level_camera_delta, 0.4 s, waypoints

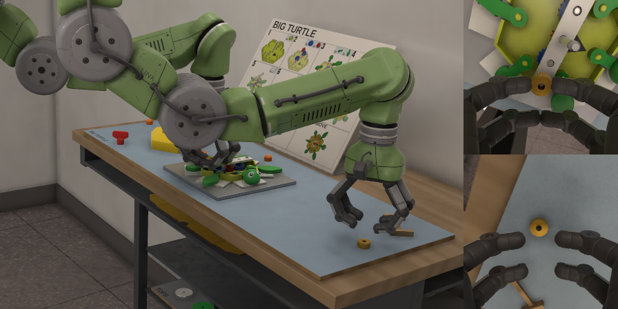R 248 486 1122, 0 100 0, -90 0 44, 27, tips 18 -21 130, 18 21 131, -18 22 131, -18 -21 131. L -27 480 1369, 0 100 0, 85 0 -53, 15, tips 18 16 131, 18 -15 131, -18 -7 128, -18 7 128. Base. Camera 522, 2 31 95, 100 -5 0

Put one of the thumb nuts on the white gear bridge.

R500500500t500500500i500500500m500500500r500501500 L492501512500593500485t500496498i500507496m500499500r500501500 B500500500
